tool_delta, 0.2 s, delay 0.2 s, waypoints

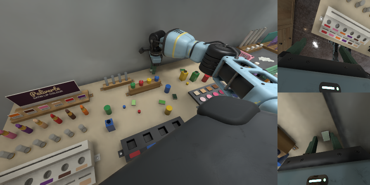R 96 455 582, -2 100 1, -12 -1 99, 43. L -421 276 -100, 0 100 0, 85 0 53, 110. Base. Head -32 50. Camera 1254, 0 77 64, 100 0 0

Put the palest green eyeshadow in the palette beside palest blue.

R500500499500500501476 B500500500 E502500
